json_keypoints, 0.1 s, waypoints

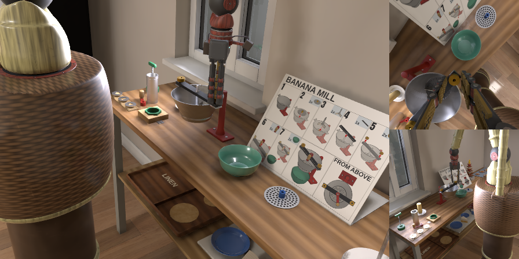R 490 -189 225, 1 0 -100, -82 -58 -1, 36. Base. Camera -289 -886 665, 62 62 -48, 73 -69 5
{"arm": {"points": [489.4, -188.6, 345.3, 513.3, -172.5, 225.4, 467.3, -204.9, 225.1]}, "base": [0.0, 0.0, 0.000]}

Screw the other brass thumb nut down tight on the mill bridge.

{"arm": {"points": [489.5, -188.7, 345.4, 497.8, -182.0, 225.5, 482.5, -195.1, 225.4]}, "base": [0.6, -1.0, 0.000]}
